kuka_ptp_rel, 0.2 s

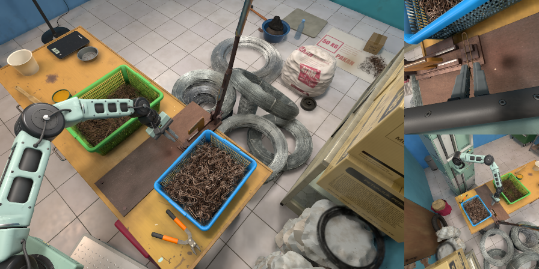R joints -31 80 -44 71 14 40 -58, 854 -159 74, 12 -56 -82, -90 30 -33, 8. Torso joints 763. Camera 432 -508 996, 46 23 -86, 43 -90 -1

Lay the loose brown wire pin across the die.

PTP_REL {A1 4.46, A2 3.42, A3 -0.04, A4 -10.00, A5 -0.89, A6 4.18, A7 0.35}
GRIP(6.0)
